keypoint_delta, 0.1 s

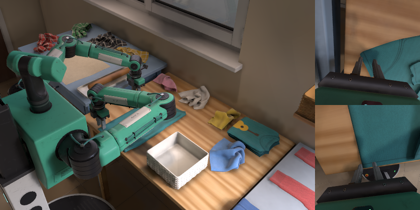R -295 1080 1193, -1 100 -1, 69 0 -73, 30. L -126 1078 1469, 0 100 -1, 68 0 -73, 30. Base. Camera 1114, 0 62 78, 100 0 0

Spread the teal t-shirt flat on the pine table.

R500512499501500501501500501 L500513500501500500501500500 B500500500
